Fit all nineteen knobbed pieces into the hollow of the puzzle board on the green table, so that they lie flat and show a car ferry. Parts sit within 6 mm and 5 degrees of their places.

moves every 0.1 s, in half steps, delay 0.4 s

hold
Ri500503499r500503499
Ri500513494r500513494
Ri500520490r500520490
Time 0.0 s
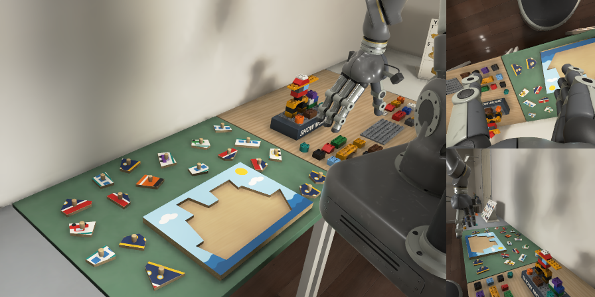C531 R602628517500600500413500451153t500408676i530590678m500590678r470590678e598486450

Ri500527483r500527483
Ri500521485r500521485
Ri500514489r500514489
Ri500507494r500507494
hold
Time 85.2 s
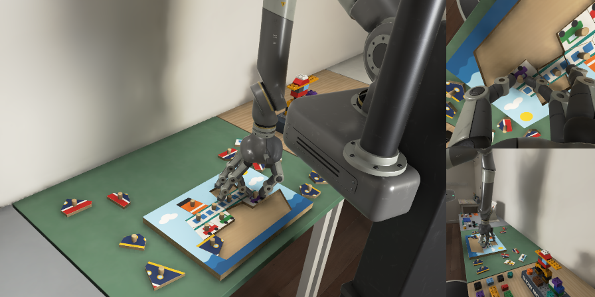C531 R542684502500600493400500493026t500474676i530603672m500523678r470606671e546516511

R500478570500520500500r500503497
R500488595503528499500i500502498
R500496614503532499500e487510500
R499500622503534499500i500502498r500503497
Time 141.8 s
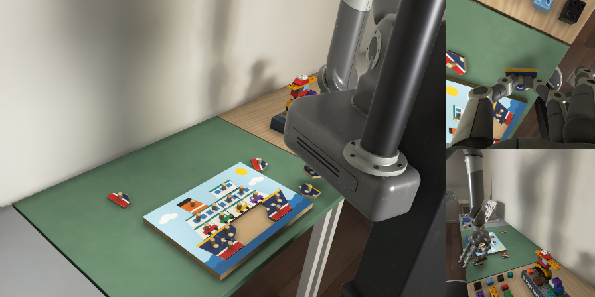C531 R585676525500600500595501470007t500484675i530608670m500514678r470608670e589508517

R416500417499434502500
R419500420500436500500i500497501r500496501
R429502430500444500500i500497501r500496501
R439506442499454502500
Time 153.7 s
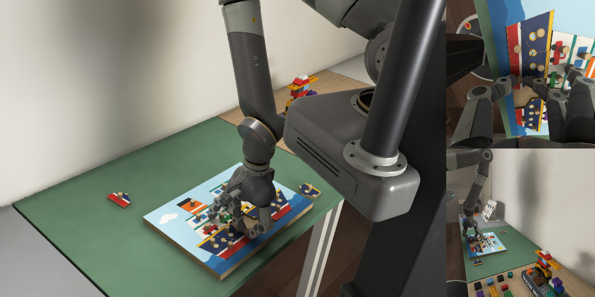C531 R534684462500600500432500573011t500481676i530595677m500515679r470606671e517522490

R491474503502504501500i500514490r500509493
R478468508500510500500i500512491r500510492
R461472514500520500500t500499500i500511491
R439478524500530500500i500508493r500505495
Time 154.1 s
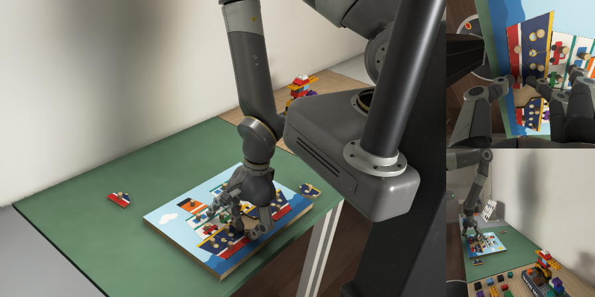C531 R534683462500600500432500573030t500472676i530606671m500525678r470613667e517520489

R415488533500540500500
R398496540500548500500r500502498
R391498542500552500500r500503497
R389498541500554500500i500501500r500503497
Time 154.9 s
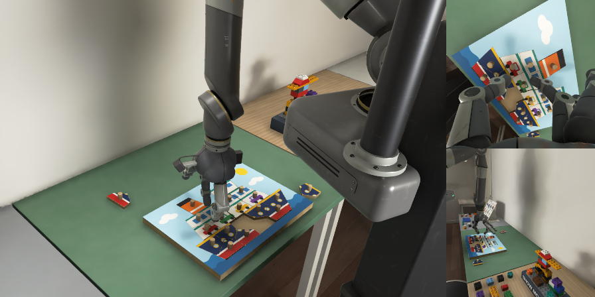C531 R506676473500600500475500597038t500469676i530624657m500530678r470621661e512508469

R391500542502552501500r500503497
R394502540502550501500
R406506536502546501500r500505496
R422510531501538503500r500505496
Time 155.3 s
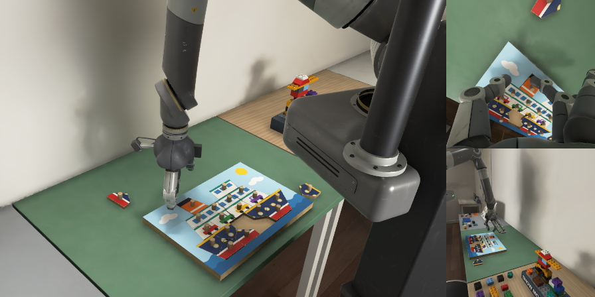C531 R481676482500600500516500599038t500469676i530625657m500530678r470619662e500517448

R442516523501528503500
R461520516499518502500r500503497
R478518509499510502500
R490514505501506503500
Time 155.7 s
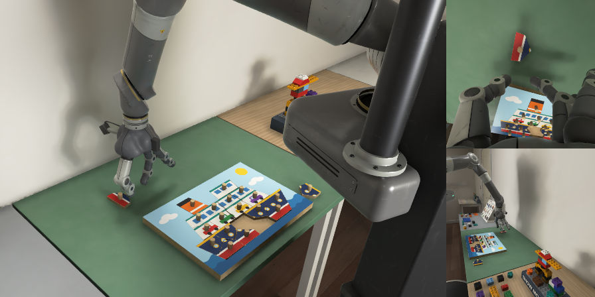C531 R458676490501600500551499586038t500469676i530625657m500530678r470621661e494532440

R497510501
R500506500
hold
hold
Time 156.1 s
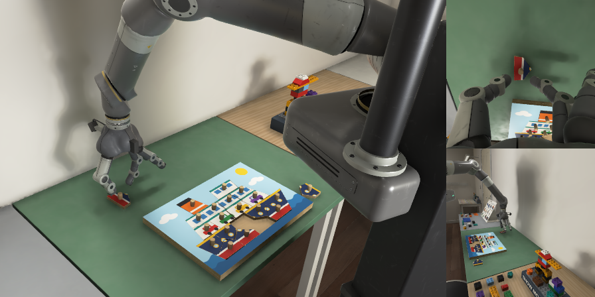C531 R450680493500600500561500579038t500469676i530625657m500530678r470624657e492539441

hold
R501510503t500504500m500495500
R501520504t500505500m500494500
R501524503t500505500m500494500
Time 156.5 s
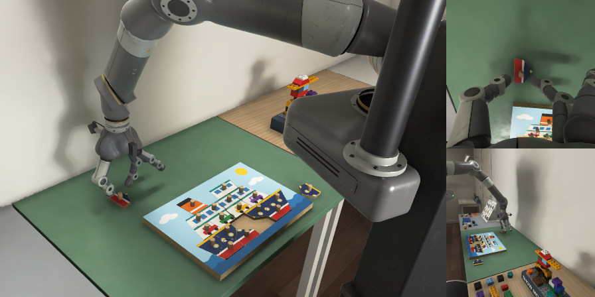C531 R450682493500600500562500579038t500469676i530625657m500530678r470625657e492540441

R500520500500500500500t500505500m500494500
R502514501t500505500m500494500
R502508501t500505500m500494500
R500504500t500505500m500494500
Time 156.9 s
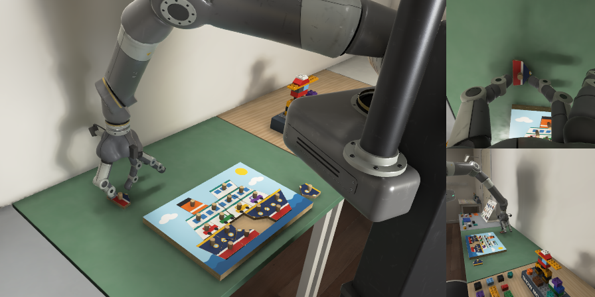C531 R450685494500600500562500579029t500473676i530625657m500524678r470625657e492543442

Rt500505500m500494500
Rt500505500m500494499
Rt500505500m500494499
Rt500501500m500498499
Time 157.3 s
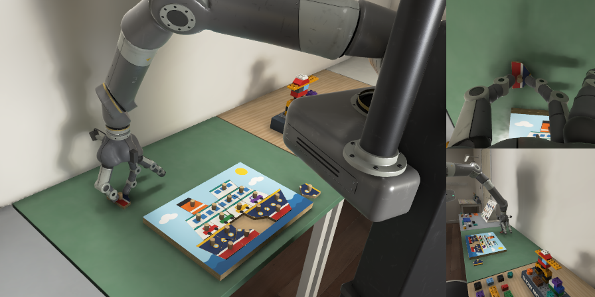C531 R451687494500600500562500579016t500478676i530625657m500518679r470625657e492544443

Rt500503498i500498501m500493497r500497502
R500494500t500507497i500495505m500487495r500493506
R502486501t500509496i500493506m500485493r500493506
R507474498500496500500i500492506m500486494r500492506
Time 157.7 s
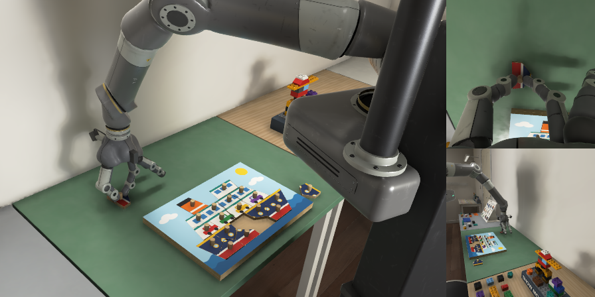C531 R450687494500600500562500579010t500481676i530625657m500514679r470625657e492544443

R518468496500492500500t500509497i500492506m500486494r500492506
R536464493500484500500i500492506r500492506
R556462489501476498500i500492505r500492505e515438501
R577466484499466497500i500492505r500492505e521428511
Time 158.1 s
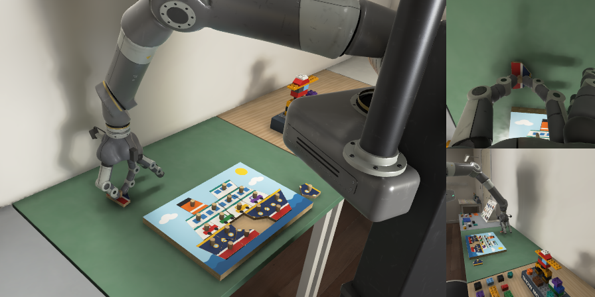C531 R451684494500600500561500579007t500482675i530618663m500512678r470617663e492541442

R596474479498458499500i500492505r500492505e528426524
R606486479500454500500i500492505r500492505e532430542
R611494478500452500500i500493504r500492504e537438561
R613498479499450497500e543448578
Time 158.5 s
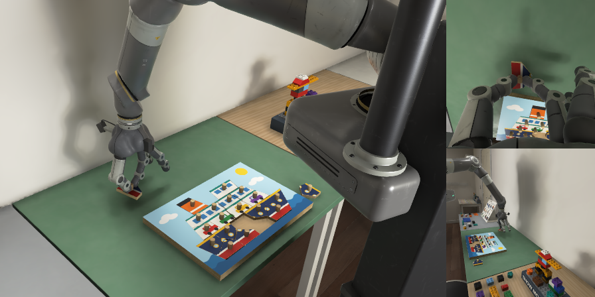C531 R463677491500600500545500589007t500482675i530607670m500512678r470607670e496527443

R611500478499450497500e550456591
R606500479498454499500i500498501r500497501e555466594
R602500479498456499500e558478598
R602502479499456497500e562488599
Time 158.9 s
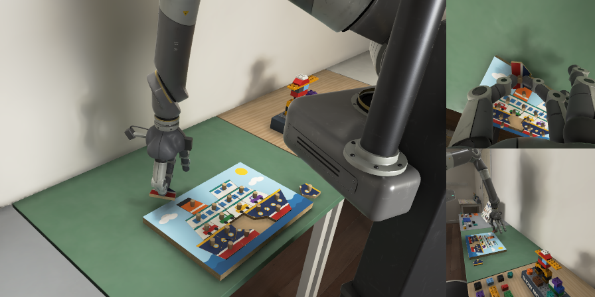C531 R487675487500600501510499600007t500482675i530599675m500512678r470598675e505513457

R604500480499454497500e566496594
R609500477498452499500e564504585
R611500476498452499500
R603502477498456499500
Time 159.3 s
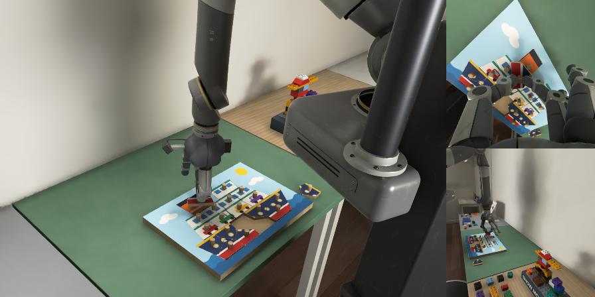C531 R510675482500600501475499597007t500482675i530598675m500512678r470595676e518507479

R589504481498462499500
R568508487500470500500
R547512491501480498500
R532514494501488498500
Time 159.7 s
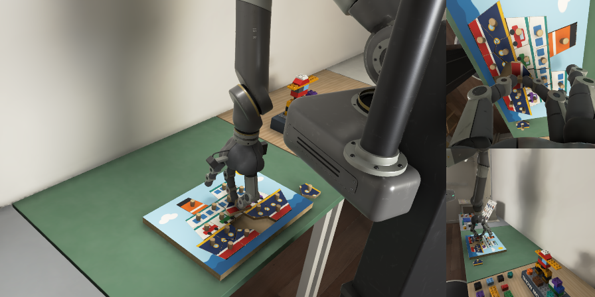C531 R534675477500600500442500581007t500482675i530598676m500512678r470595676e531509496

R516514497501494498500
R507514498
R502514501500500500500
R502510501
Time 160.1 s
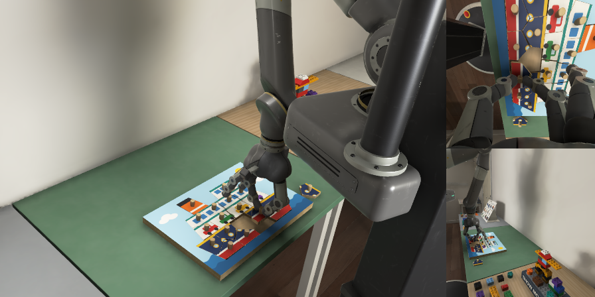C531 R545677474500600500428500570007t500482675i530598676m500512678r470595676e535514503

R500506500
R500504500
R500504500
hold
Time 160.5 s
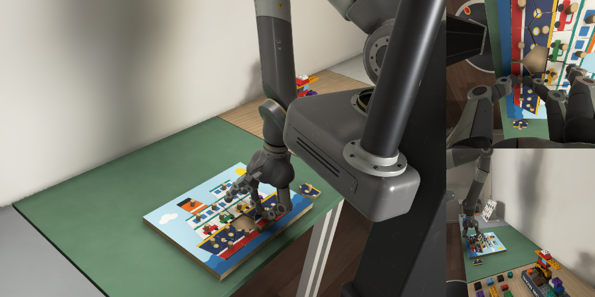C531 R546680474500600500428500569007t500482675i530598676m500512678r470595676e534517504

hold
hold
R499502502
R499506502500502500500
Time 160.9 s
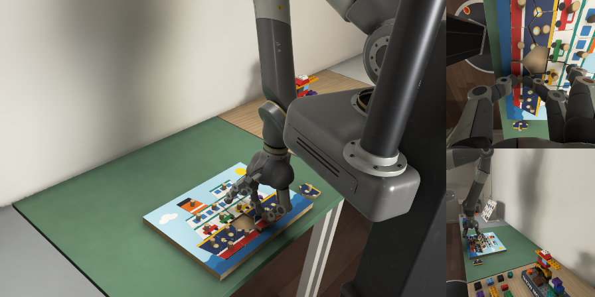C531 R546681474500600500428500569007t500482675i530598676m500512678r470595676e534518505

R499510502
R499512502
R500512500
R503510499
R504506499
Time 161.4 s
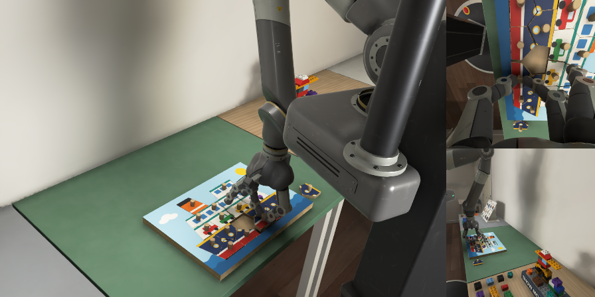C531 R546682475500600500428500570007t500482675i530598676m500512678r470595676e534520505

R506504502
hold
R502502501
hold
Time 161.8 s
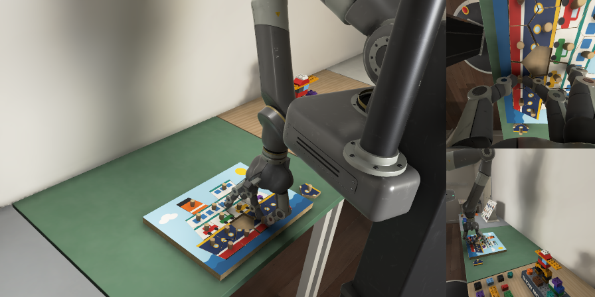C531 R546684475500600500428500570007t500482675i530598676m500512678r470595676e534522507

hold
hold
R500498500t500505498m500493497
Rt500500499m500499500
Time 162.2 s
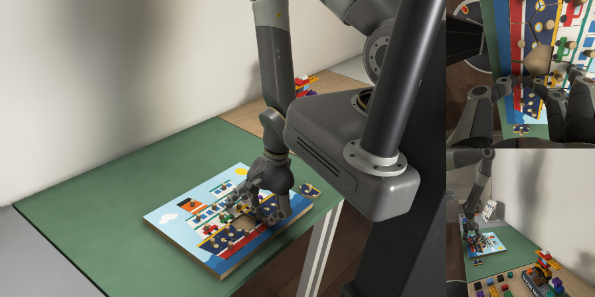C531 R547685475500600500428500570007t500482676i530598676m500512678r470595676e534523507

Rt500498500m500501500
Rt500497500m500502500
Rt500496500m500503499
R500496500t500492500i500508496m500510500r500509496
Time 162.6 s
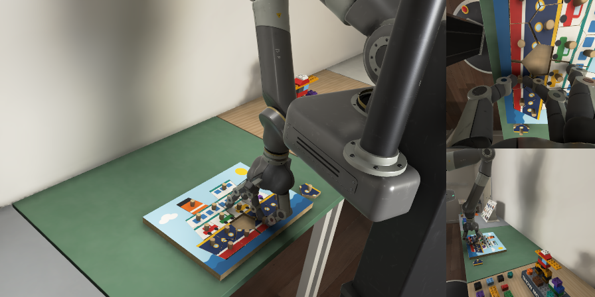C531 R547684475500600500428500570009t500482675i530598676m500513678r470595676e534523507

R500490500t500489500i500516491m500514500r500517491
R502482501500502500500i500516490r500517490
R506474506500506500500t500495500i500511492r500516489
R514468515500514500500i500505496r500514490
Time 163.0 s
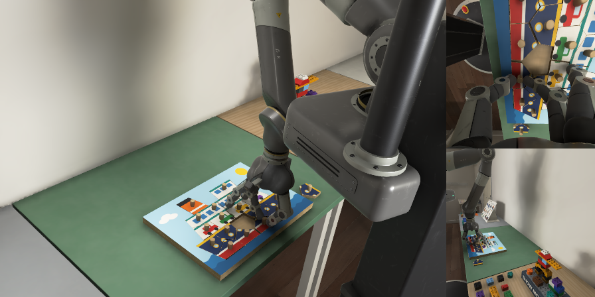C531 R547684475500600500428500570018t500477676i530599675m500518678r470597675e534522507

R528472530500526500500i500505496r500511492
R539478547500538500500i500507495r500506495
R552488564499554502500
R563496576499566502500i500510491r500502498
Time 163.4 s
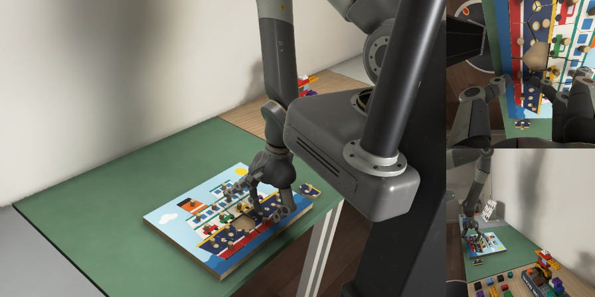C531 R548679476500600500432500574037t500469676i530612667m500529678r470618662e538516506

R570500580500570500500i500507494
R572500581500570500500i500506495
R570500580500570500500
R566500579500568500500
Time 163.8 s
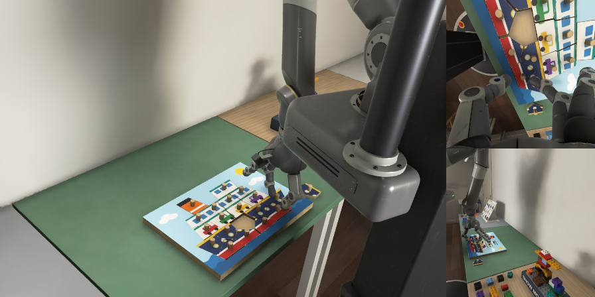C531 R559676490500600500466500594037t500469676i530619662m500529678r470622659e559511514

R559504570500560500500
R550510559500552500500
R538516544501538498500
R526518530501524498500
